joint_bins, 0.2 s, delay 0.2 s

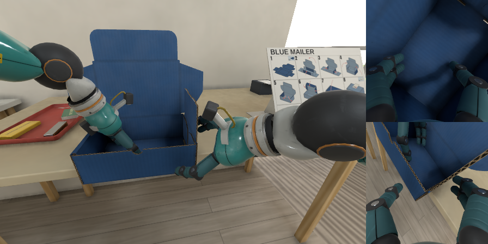R joints 29 47 -42 124 17 -49 94, 467 -89 864, 70 48 -53, 72 -53 46, 101, tips 0 -59 146, 12 59 147, -12 58 147. L joints 84 44 -88 86 -100 45 -84, 551 58 821, 26 -33 -91, -84 -54 -4, 92, tips 0 55 146, 12 -54 147, -12 -55 146. Torso joints 476. Base. Head -11 26. Camera 196 -18 1061, 88 -17 -44, -19 -98 0

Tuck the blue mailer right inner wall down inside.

152 124 120 126 143 102 123 203 128 128 128 128 128 128 128 128 128 128 128 128 127 128 128 127 156 128 127 128 128 128 128 128 128 128 128 128 128 128 128 128
